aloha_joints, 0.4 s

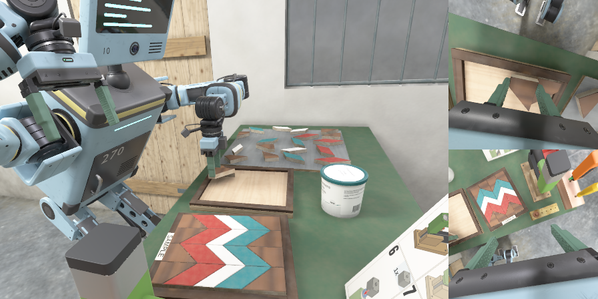R joints 163 66 -77 120 -70 115 -123, 399 -332 331, 33 -8 -94, -1 -100 8, 110. L joints 131 28 -93 118 95 -87 -80, 426 74 60, -1 0 -100, -18 98 0, 54. Torso joints 265. Base. Camera 814 -640 444, -41 84 -36, 91 41 -7
[2.291, 0.489, -1.619, 2.051, 1.653, -1.525, -1.402, 0.49, 2.848, 1.148, -1.341, 2.091, -1.221, 2.011, -2.142, 1.00, 0.265, 0.000, 0.000, 0.000]

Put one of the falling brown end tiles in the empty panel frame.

[2.273, 0.492, -1.631, 2.056, 1.628, -1.514, -1.401, 0.47, 2.848, 1.148, -1.341, 2.091, -1.221, 2.011, -2.142, 1.00, 0.265, 0.000, 0.000, 0.000]
